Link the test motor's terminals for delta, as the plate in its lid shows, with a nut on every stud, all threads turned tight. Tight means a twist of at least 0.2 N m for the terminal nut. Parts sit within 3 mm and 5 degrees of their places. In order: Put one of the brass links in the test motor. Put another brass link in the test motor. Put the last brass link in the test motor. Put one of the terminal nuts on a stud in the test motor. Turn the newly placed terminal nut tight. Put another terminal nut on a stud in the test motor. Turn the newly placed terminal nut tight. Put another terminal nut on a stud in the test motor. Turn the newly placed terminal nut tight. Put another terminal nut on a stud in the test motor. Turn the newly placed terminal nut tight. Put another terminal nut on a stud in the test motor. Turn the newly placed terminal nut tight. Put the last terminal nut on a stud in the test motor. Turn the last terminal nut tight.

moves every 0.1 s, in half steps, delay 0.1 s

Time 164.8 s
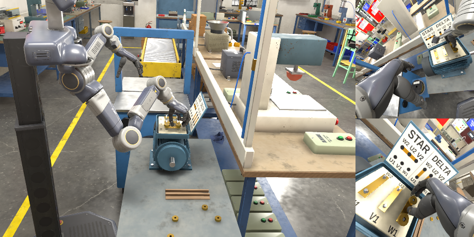C525 R509660576499600500598501521037t515521625i523573625m506573626r490541564l478540558e458646506 L445614613500600500407500462096t515512623i521394624m504394625r487393622l472396602e397604547

R512448461500494500500r500500502
R526458430500490500500
R534486411500488500500l500499501
R537514404500488500500e462512440
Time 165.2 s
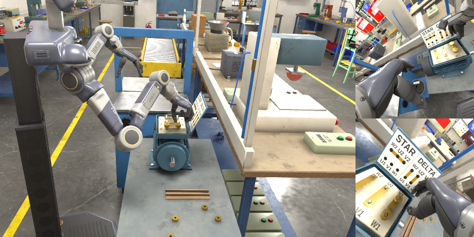C525 R513651565499600500597501526037t515521625i523573625m506573626r490540566l479540559e460644502 L445614613500600500407500462096t515512623i521394624m504394625r487393622l472396602e397604547

R537540409500488500500e451518448
R538556416500488500500e444522460
R534566423498486499500e445522472
R532570426498486499500e451520477
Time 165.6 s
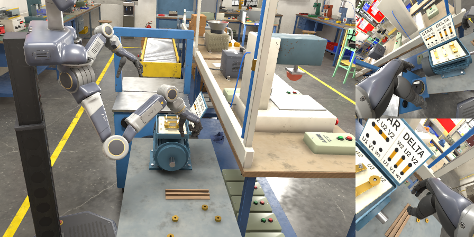C525 R522661546499600500594501535037t515521625i523573625m506573626r490540566l479539560e450648491 L445614613500600500407500462096t515512623i521394624m504394625r487393622l472396602e397604547

R531574428500486500500
R531576428500484500500
R530578430501484498500
R529578431499484497500
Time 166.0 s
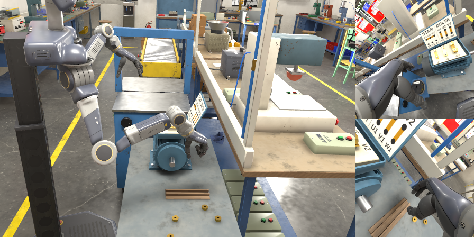C525 R529678529498600500589501546037t515521625i523573625m506573626r490540566l479539560e441651487 L445614613500600500407500462096t515512623i521394624m504394625r487393622l472396602e397604547

R527578430498482499500
R527578430498482499500
R526576432499482497500
R525572438501482498500
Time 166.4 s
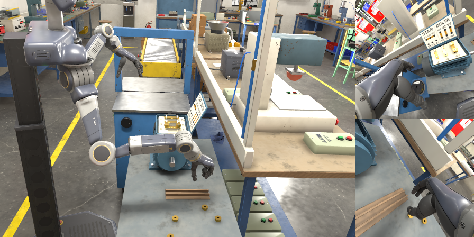C525 R536695514499600500582501557037t515521625i523573625m506573626r490540566l479539560e440650485 L445614613500600500407500462096t515512623i521394624m504394625r487393622l472396602e397604547

R522560448500484500500
R516546459498488499500
R510534469498492499500
R505522478499494497500
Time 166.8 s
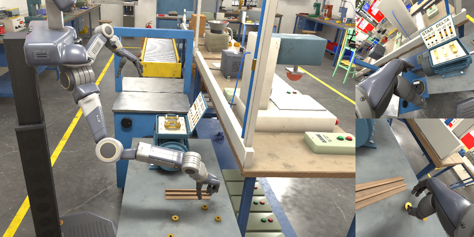C525 R540708503499600500576501565037t515521625i523573625m506573626r490540566l479539560e446646484 L445614613500600500407500462096t515512623i521394624m504394625r487393622l472396602e397604547

R500510491
hold
R497498501
hold
R497500501
R498512499
